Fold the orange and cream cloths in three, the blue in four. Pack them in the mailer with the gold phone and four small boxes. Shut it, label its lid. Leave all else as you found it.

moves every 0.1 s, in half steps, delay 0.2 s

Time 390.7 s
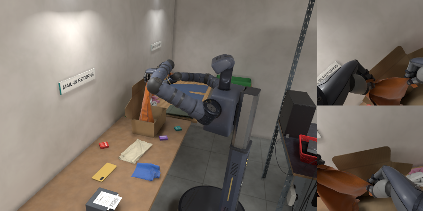C524 R496660667452569446423496563000t515546623i523552626m502546626r488547622l472549609e608646715 L487631643470594517582534454000t513463625i521450625m504451626r487453622l472451609e499606546

R506480516518480496500 L502502494500510498500
R506478516518478496500 L502500496500510498500
R508478516518478498500 L504500496500512498500
R508480516518478498500 L504502496498512500500
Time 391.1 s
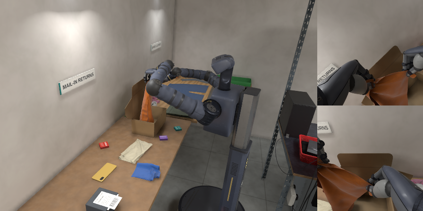C524 R497656670463577449414492550000t515546623i523552626m502546626r488547622l472549609e609640715 L487632642473595518579533447000t513463625i521450625m504451626r487453622l472451609e499607543

R508480516518478496500 L502502496498510500500
R506478516518478496500 L502500496500510498500
R506480516518480498500 L502500496500510498500
R506480510518482500500 L502502496500508500500
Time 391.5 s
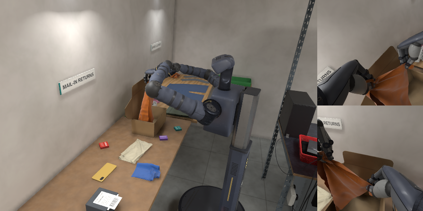C524 R500652674473585454406488533000t515546623i523552626m502547626r488547622l472549609e609637715 L488632642475595520574532441000t513463625i521450625m504451626r487453622l472451609e498609540

R506476506520486504500 L502502498500506500500
R504472504522488508500i496480491 L502500498500504500500
R504474504522486508500 L502500498500504500500
R506474502522486508500 L500502498498504500500
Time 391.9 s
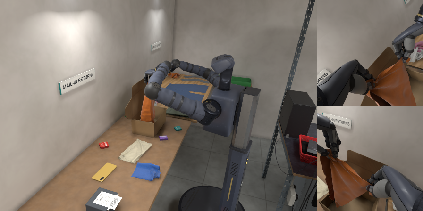C524 R501646677477591465403482518000t515546623i523552626m502547626r488547622l472549609e608634714 L489633642477595521570531436000t513463625i521450625m504451626r487453622l472451609e497611538

R506474502522486508500 L500502498498504500500
R504476504522486508500 L500500498500504500500
R504474504522488508500 L502500498500504500500
R506474504522488508500 L502502496500504500500
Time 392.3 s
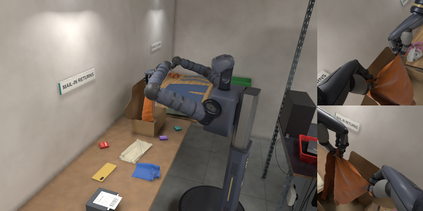C524 R502642677475594476403476506000t515546623i522553626m502547626r488547622l472549609e608632714 L489633641478595522568531434000t513463625i521450625m504451626r487453622l472451609e497611537

R506474504522486508500e508482500 L502502496500504500500
R506474504522486508500 L500502498500504500500
R506476504520488506500 L500502498500504500500
R504486504512494504500
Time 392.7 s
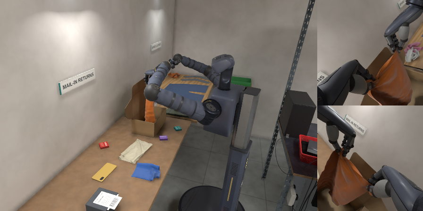C524 R502636678471595489405471492000t515546623i522553626m502547626r488547622l472549609e608629714 L490633641479595523566531432000t513462625i521450625m504451626r487453622l472451609e496612536

R500494504504498502500
hold
hold
R502498504
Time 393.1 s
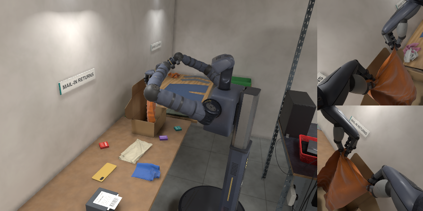C524 R503634679470595496406469486000t515546623i522553626m502547626r488547622l472549609e608627713 L490633641479595523565531431000t513462625i521450626m504451626r487453622l472451609e496612536

hold
hold
hold
hold
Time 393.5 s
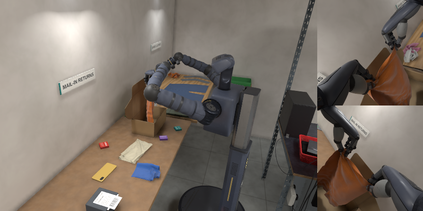C524 R503634679470595496406469486000t515546623i522553626m502547626r488547622l472549609e608627713 L490633641479595523565531431000t513462625i521450626m504451626r487453622l472451609e496612536

hold
hold
hold
hold
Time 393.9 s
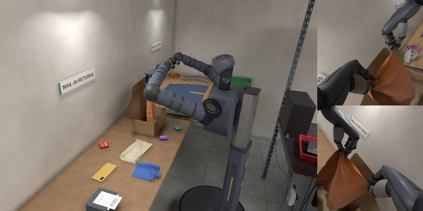C524 R503634679470595496406469486000t515546623i522553626m502547626r488547622l472549609e608627713 L490633641479595523565531431000t513462625i521450626m504451626r487453622l472451609e496612536

hold
hold
hold
hold
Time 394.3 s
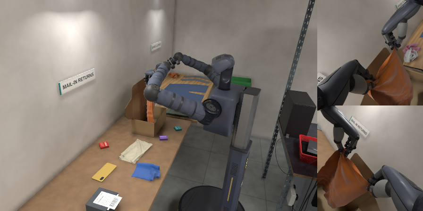C524 R503634679470595496406469486000t515546623i522553626m502547626r488547622l472549609e608627713 L490633641479595523565531431000t513462625i521450626m504451626r487453622l472451609e496612536

hold
hold
hold
hold
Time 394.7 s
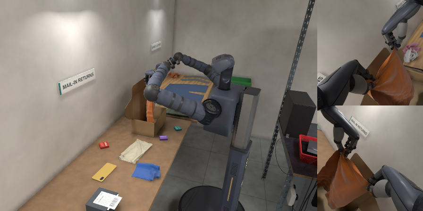C524 R503634679470595496406469486000t515546623i522553626m502547626r488547622l472549609e608627713 L490633641479595523565531431000t513462625i521450626m504451626r487453622l472451609e496612536

hold
hold
R502498512 L498504504498500500500
R502496518500500498500 L500508514496500498500
R502496522500500496500 L500510518
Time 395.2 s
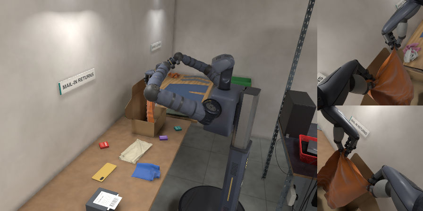C524 R503634679470595496406469485000t515546623i522553626m502547626r488547622l472549609e608627713 L490633641479595523565531431000t513462625i521450626m504451626r487453622l472451609e496612536

R502496522500500496500 L500510518496498498500
R502494520 L500510518496498498500
R504494520500500498500 L502510516496500498500
R504494522500500496500 L502510516496500498500
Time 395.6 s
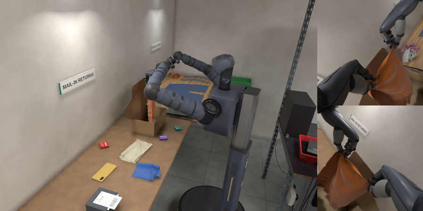C524 R503633683472596496405472485000t515546623i522553626m502547626r488547622l472549609e608626713 L490635646481596521565528430000t513462625i521450625m504451626r487453622l472451609e496612541

R502494520 L500508516496498498500
R502496514500502498500 L498508510
L498504502
L500502496498500500500
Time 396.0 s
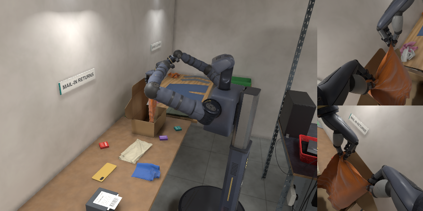C524 R504632686474596496405474485000t515547623i522553626m502547626r488547622l472549609e608626713 L491637650482597519566526429000t513462625i521450626m504451626r487453622l472451609e496612545

hold
hold
hold
hold
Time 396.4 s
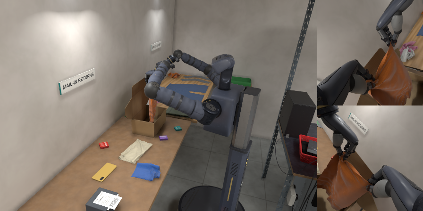C524 R504632686474597496405474485000t515547623i522553626m502547626r488547622l472549609e608626713 L491637650482597519565526429000t513462625i521450626m504451626r487453622l472451609e496612545

hold
hold
hold
hold
hold
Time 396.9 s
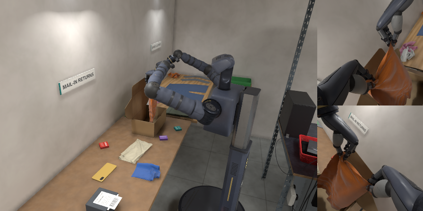C524 R504632686474597496405474485000t515547623i522553626m502547626r488547622l472549609e608626713 L491637650482597519565526429000t513462625i521450626m504451626r487453622l472451609e496612545

hold
hold
hold
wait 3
R510502500500500498500 L502506496
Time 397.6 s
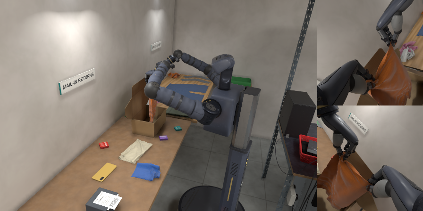C524 R504632686474597496405474485000t515547623i522553626m502547626r488547622l472549609e608626713 L491637650482597519565526429000t513462625i521450626m504451626r487453622l472451609e496612545

R518506496500500496500 L508510496496498498500e504492500
R524506496 L512512494
R524506496500502496500 L514510494496500498500
R524506494 L514510494496500498500
